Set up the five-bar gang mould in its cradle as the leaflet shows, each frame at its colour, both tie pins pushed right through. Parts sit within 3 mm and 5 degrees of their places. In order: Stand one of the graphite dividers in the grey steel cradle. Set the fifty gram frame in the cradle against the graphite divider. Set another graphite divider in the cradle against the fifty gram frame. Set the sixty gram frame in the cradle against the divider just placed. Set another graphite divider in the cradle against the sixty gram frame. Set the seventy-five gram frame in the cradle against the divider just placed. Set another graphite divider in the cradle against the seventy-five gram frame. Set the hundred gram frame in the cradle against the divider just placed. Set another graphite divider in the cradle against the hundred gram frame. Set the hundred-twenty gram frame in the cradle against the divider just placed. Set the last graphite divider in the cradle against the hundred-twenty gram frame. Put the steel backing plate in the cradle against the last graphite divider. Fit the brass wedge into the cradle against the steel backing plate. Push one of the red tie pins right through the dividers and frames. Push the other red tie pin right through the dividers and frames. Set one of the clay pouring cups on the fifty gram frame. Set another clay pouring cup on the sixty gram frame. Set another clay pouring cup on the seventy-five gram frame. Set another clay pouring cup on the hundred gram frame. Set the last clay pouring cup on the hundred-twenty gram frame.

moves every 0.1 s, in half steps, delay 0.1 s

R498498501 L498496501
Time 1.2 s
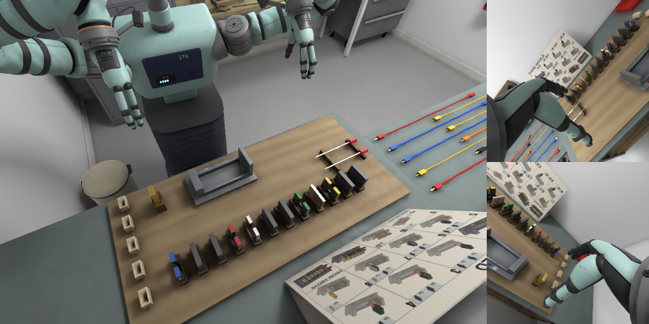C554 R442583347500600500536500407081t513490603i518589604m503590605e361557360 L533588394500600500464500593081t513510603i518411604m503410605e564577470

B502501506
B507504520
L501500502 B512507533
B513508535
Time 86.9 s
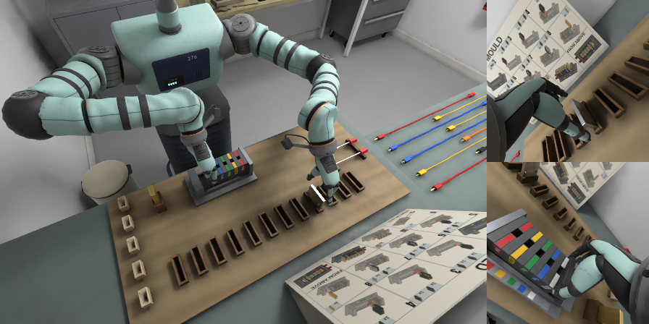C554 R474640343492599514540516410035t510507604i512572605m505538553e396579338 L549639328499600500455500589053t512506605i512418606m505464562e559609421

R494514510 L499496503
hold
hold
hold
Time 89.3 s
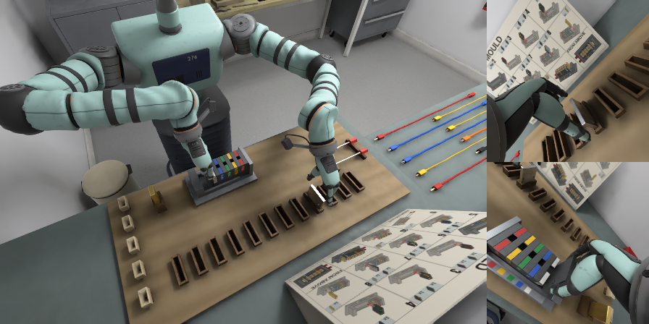C554 R472632342492597522540524412036t513506605i512572605m505538553e392576339 L549639329499600500455500589053t512506605i512418606m505464562e559609421

R504520505
R503506501
R504500498
R504502503495500498500
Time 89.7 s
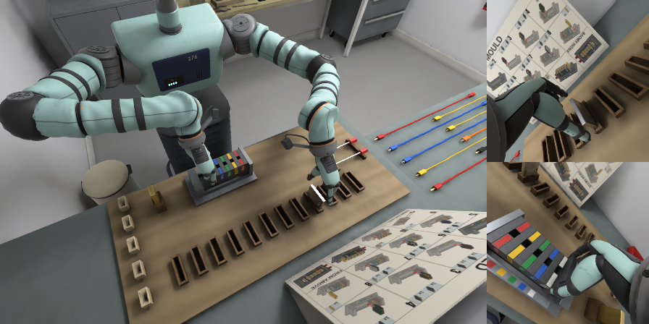C554 R473639343492597522540523412036t512506605i512572605m505538553e394579338 L549639329499600500455500589053t512506605i512418606m505464562e559609421

R502506508491500495500
R498508510488500495500
R494508510488500493500
R495508509490500494500
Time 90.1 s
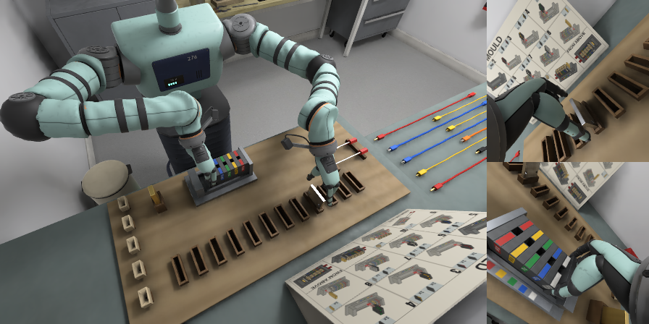C554 R474641343495599515541516410036t510506605i512572605m505538553e395580338 L549639329499600500455500589053t512506605i512418606m505464562e559609421

R496508506494500496500
R496508506
R495508504t504517499
hold
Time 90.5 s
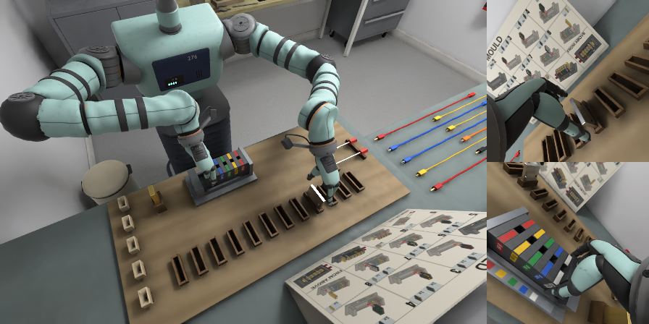C554 R473642344498599511542511410036t510506605i512572605m505538553e394580338 L549639329499600500455500589053t512506605i512418606m505464562e559609421

hold
R495494504
R493480504
R492466502496500500500
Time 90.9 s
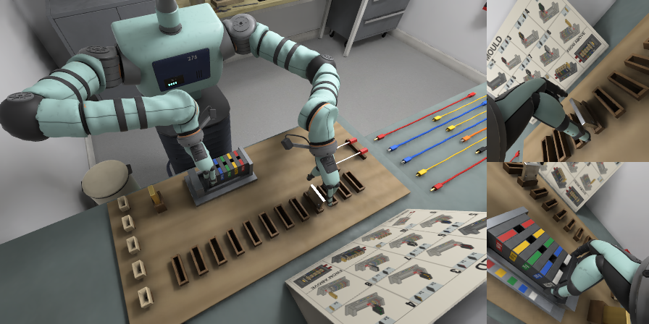C554 R473641344498599512542512410036t512506605i512572605m505538553e394580338 L549639329499600500455500589053t512506605i512418606m505464562e559609421

R491452500493500499500
R494438501492498497500
R496432502489496496500
R496442502486496498500
